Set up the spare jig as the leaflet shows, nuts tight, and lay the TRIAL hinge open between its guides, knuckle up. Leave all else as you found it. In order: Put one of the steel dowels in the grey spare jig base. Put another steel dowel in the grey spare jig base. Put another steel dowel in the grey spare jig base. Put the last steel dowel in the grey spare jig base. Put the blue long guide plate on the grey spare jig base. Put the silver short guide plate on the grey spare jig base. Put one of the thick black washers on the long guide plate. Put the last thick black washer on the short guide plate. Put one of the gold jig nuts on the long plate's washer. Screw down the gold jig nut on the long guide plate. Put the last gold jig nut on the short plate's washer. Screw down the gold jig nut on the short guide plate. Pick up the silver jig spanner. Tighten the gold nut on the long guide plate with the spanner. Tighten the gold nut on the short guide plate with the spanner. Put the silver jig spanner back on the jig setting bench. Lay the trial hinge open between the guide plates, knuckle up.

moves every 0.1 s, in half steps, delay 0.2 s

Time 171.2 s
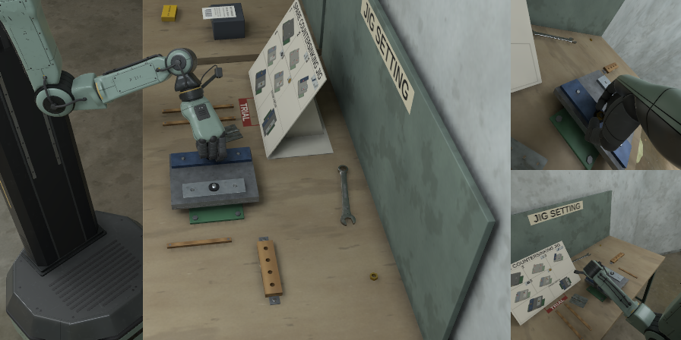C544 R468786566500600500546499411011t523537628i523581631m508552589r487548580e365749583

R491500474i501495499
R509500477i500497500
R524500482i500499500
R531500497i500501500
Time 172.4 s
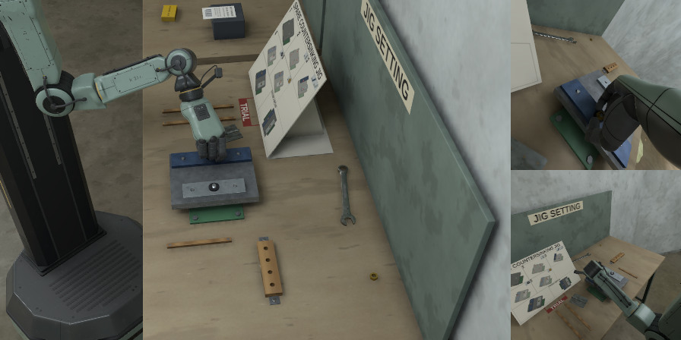C544 R468786566500600500546499411011t523536628i523580632m508552589r487548580e365749583

R491502474
R509500477
R523500483
R530500498i500501500
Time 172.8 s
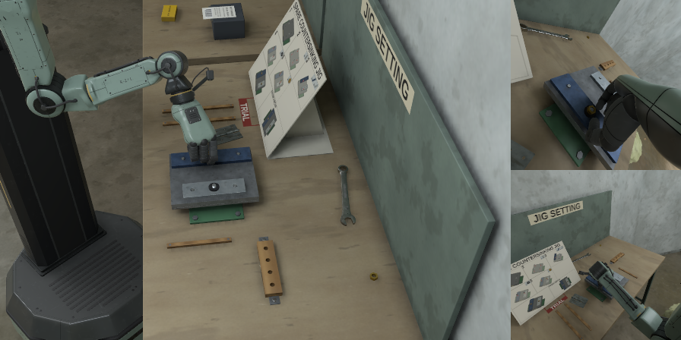C544 R464786562500600500546500411010t523535629i523577630m508552589r487548580e362749582

R530500511
R527500522t504503499
R515500527t504504498
R495502522t503503498
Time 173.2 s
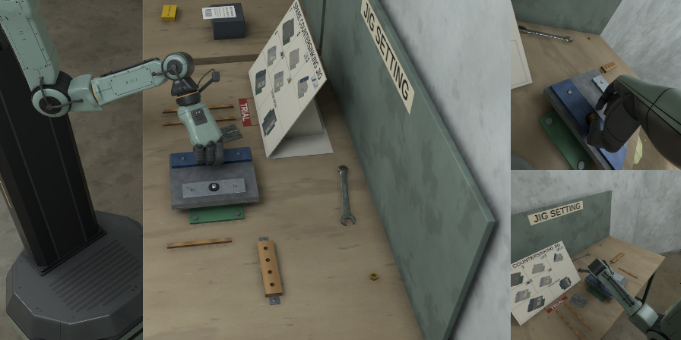C544 R469786562500600500547500411012t520533630i523577630m508552589r487548580e368748583

R477500517t500501499
R466498503t499500500
R467498489t499499501
R476502478i500495499
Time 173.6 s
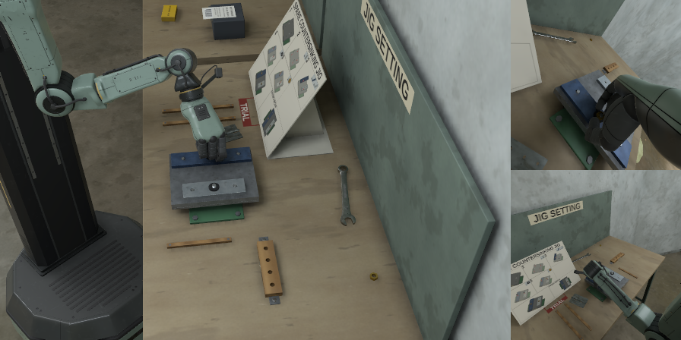C544 R469787566500600500546500411010t523537628i523579631m508552589r487548580e367748583

R488502473i500494499
R496500483i500497500
Ri500499500
Ri500501500
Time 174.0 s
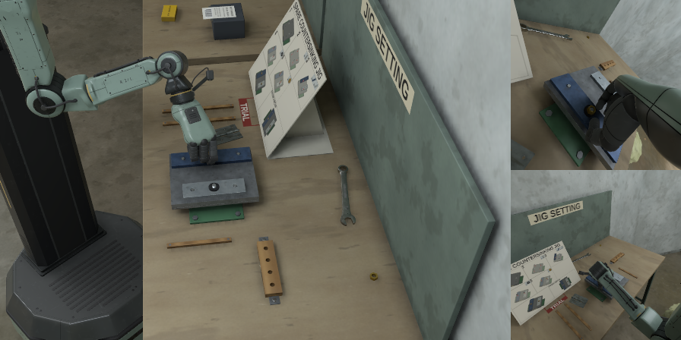C544 R464786561500600500546500411010t522536629i523576630m508552589r487548580e362749582

hold
R502500499
R514500491
R525500489
R530500498
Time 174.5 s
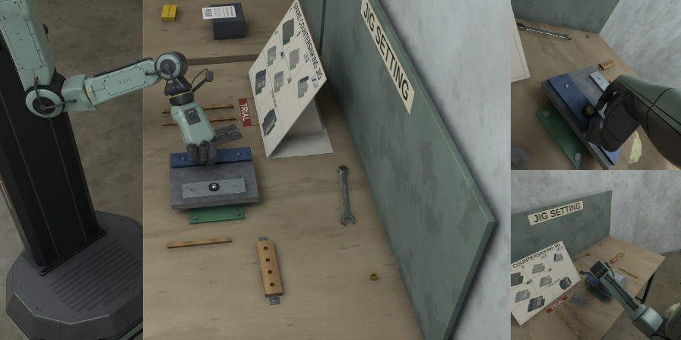C544 R464786561500600500546500411010t522536629i524577630m508552589r487548580e363749582

R532498510
R528500521t504502498
R516502526t505503498
R495504522
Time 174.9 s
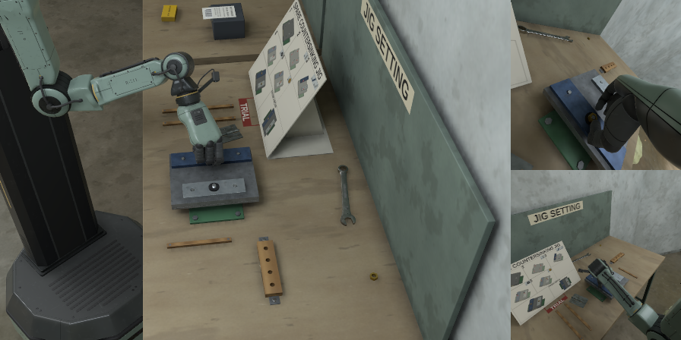C544 R469786562500600500547500412012t519534630i524577630m508552589r487548580e368748583

R476500518t500501500
R466498503t499500500
R468500490
R478502480
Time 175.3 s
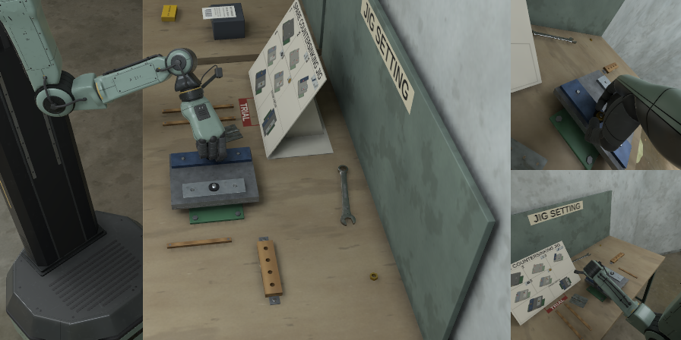C544 R468786566500600499546500411010t523536628i523578631m508552589r487548580e367749583

R489502475i500495499
R496500483i500498499
R499500493
Ri500501500
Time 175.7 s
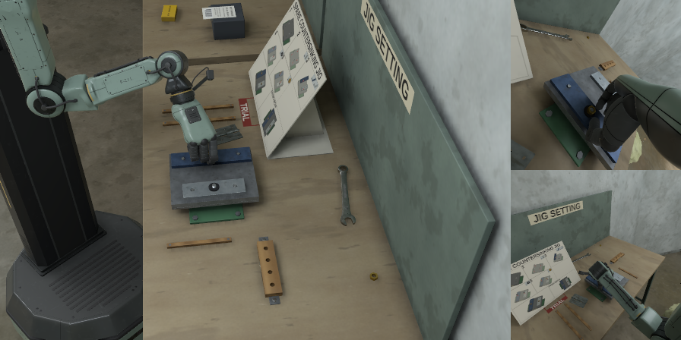C544 R464786562500600500546500411010t522536628i523577631m508552589r487548580e362749582

hold
R502500499
R513500494
R523500491
R528500500
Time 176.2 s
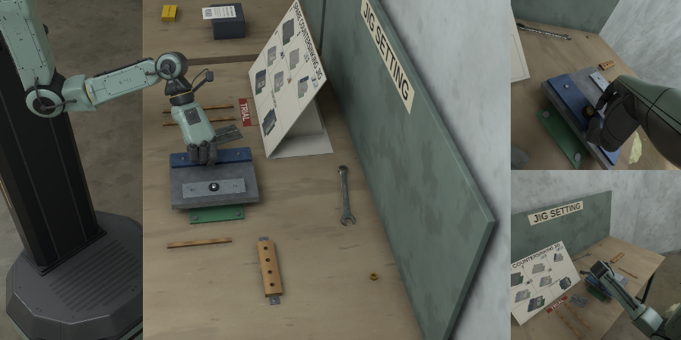C544 R464786561500600500546500411010t522536628i524577630m508552589r487548580e363749582

R532498513
R529500522
R522500529t508501499
R499502524t506502499
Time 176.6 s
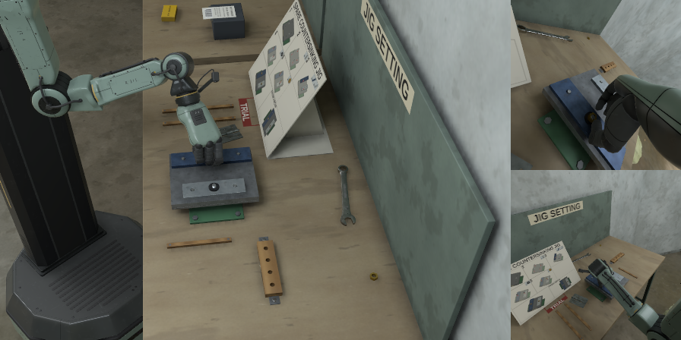C544 R468786561499600500546500411011t516535629i524577630m508552589r487548580e367748582

R477500517t501500500
R464498501t499500500
R467498489
R473504478i500495498
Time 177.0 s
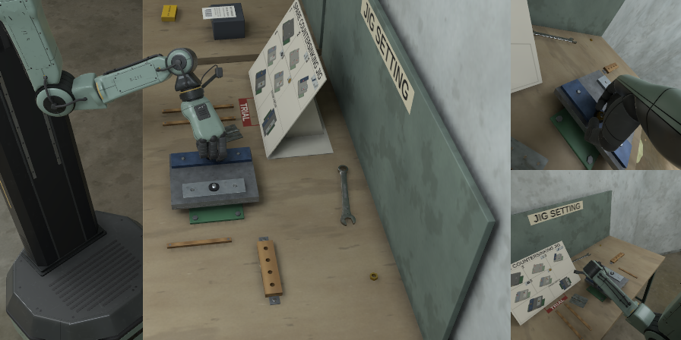C544 R468786566500600500546499411011t524536628i523580631m508552589r487548580e365749583

R489504475
R499500483i500498500
hold
R499500498i500500501
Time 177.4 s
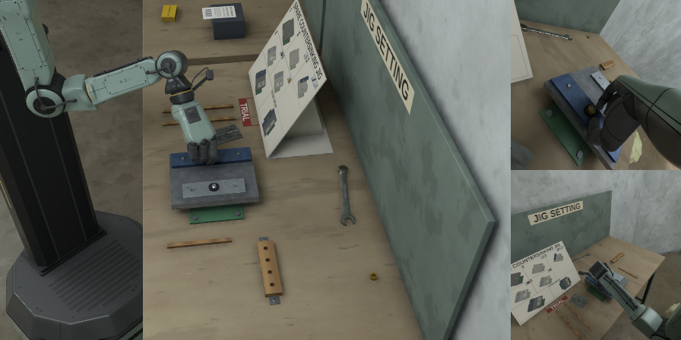C544 R464786562500600500546500411010t523535628i523577630m508552589r487548580e362749582

hold
R502500499
R512500492
R522500489
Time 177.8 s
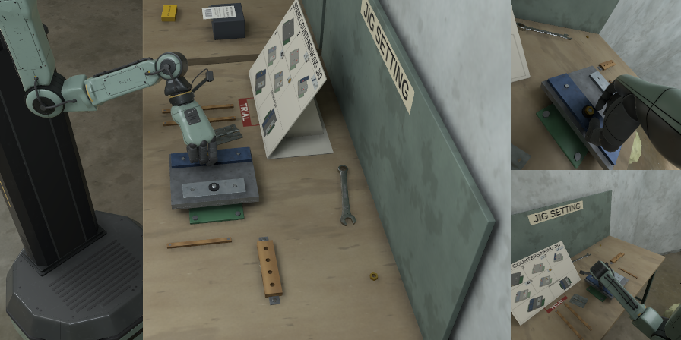C544 R463786561500600500546500411010t523536628i523577631m508552589r487548580e362749582

R528500500
R530498511
R527498522
R519500529t506502498
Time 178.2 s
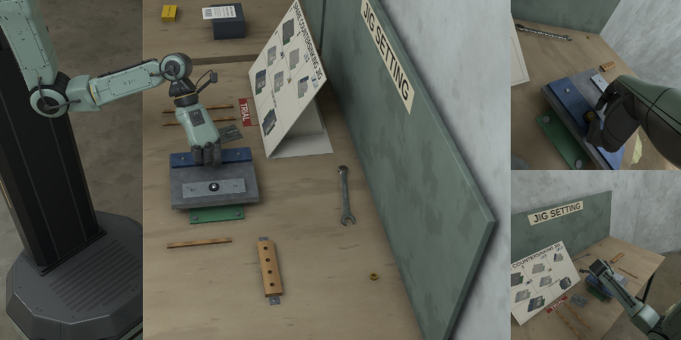C544 R467787560499600500546500411011t519534629i523577631m508552589r487548580e366749582

R499502524t504502499
R477500517t501501500
R466498503
R465500490t499500500i500499499
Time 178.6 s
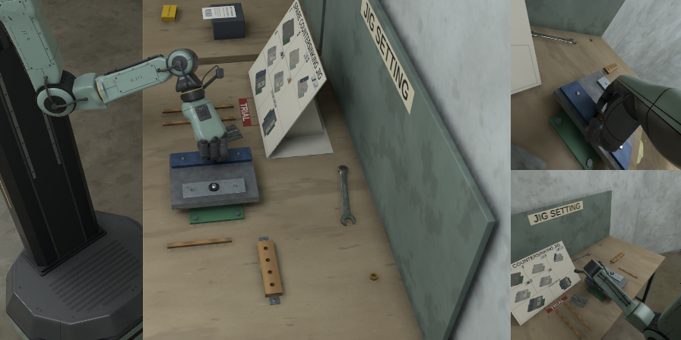C544 R470787565500600499546500411010t523536628i523577631m508552589r487548580e368748583

R472504476
R487502475i500495498
R497500484i500498499
R500500494
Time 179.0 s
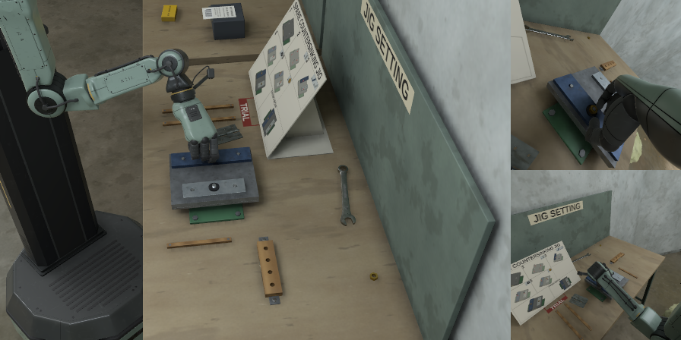C544 R463786563500600500546500411010t523536628i523578631m508552589r487548580e362749582

Ri500501500
hold
R500496500
R502480499
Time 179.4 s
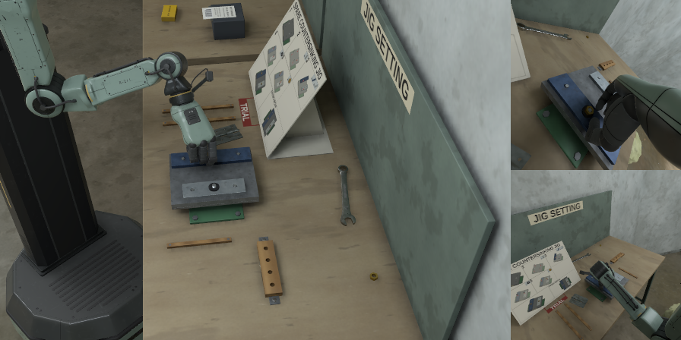C544 R463786561500600500546500411009t523536628i523577630m508552589r487548580e362749582

R508464494500498500500t500499500
R529464473500490500500
R555474454500480500500t500498500i500501500
R569486442500474500500
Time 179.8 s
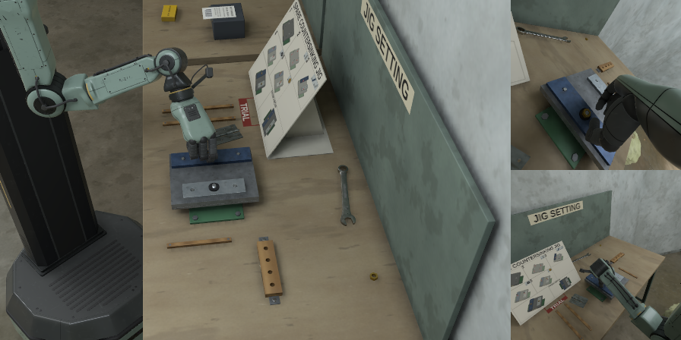C544 R465781560500600500548500412010t522536628i523577630m508552589r487548580e365749582

R572492437500472500500i500501500
R572496437500474500500
R573496438499474498500t500499500i500501500
R572496437499476498500
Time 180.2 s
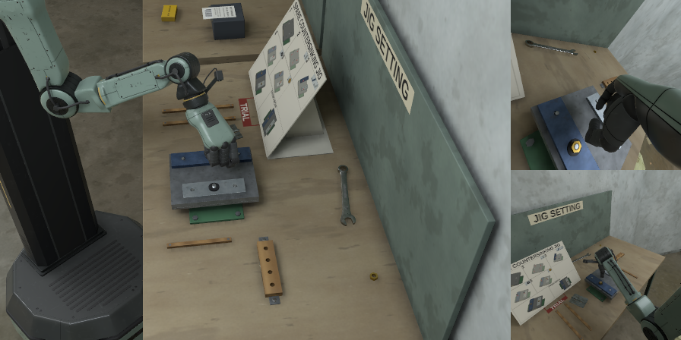C544 R480778547499600500564501423012t522534628i523578630m508552589r487548580e379747579

R574496435499476498500
R574496435500474497500
R574496435500470497500
R573496438500468497500
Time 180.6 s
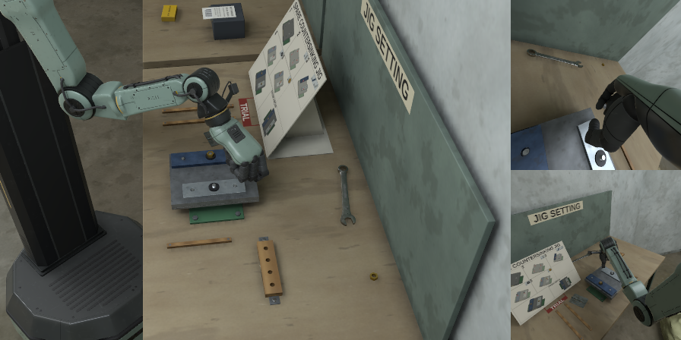C544 R494778535498600500576501435013t522534628i523579630m508552589r487548580e390744573

R573496438499470498500
R571496438497472497500
R567496443499474496500
R553498455500480497500
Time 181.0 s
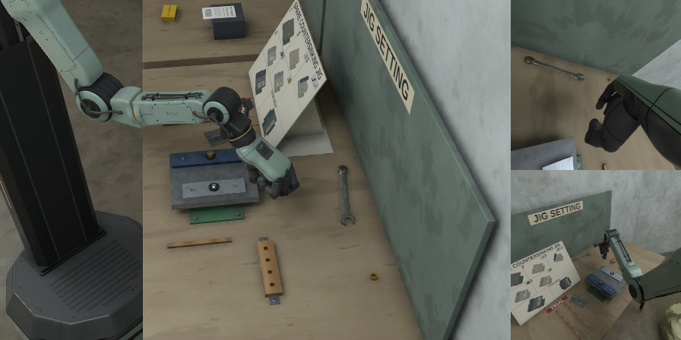C544 R510777520498600500589502454013t522533628i523579630m508552589r487548580e405736563

R538498468500486497500
R518498485
R505498496
hold
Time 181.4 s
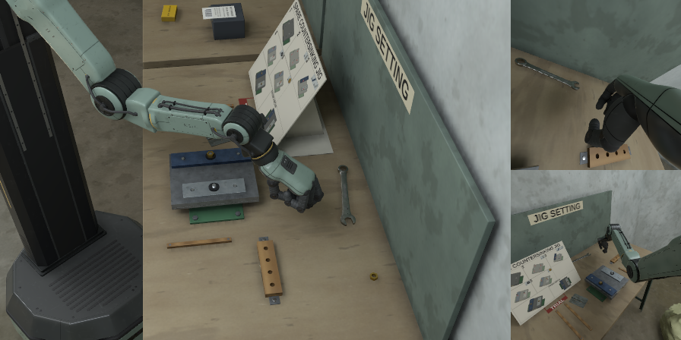C544 R523776510499600500595501469013t522533628i523579630m508552589r487548580e416726553

hold
hold
hold
B503500500
